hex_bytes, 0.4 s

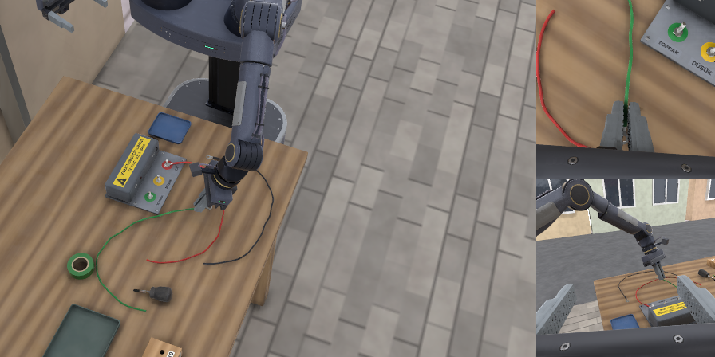R -375 1272 1378, 81 7 -58, -58 -1 -81, 110. L -71 1519 975, -47 88 -7, -15 0 99, 5. Camera 1571, 5 82 57, 100 -7 0

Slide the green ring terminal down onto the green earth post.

80080080080080080000097E8648119B388C560FF5
